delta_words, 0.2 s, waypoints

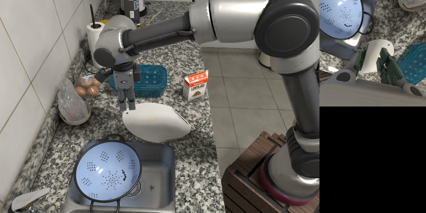R -99 576 577, 1 100 0, -12 0 99, 34. Camera 732, 1 72 69, 100 -2 0

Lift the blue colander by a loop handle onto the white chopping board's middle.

R left 46 down 54 near 28 cw 6
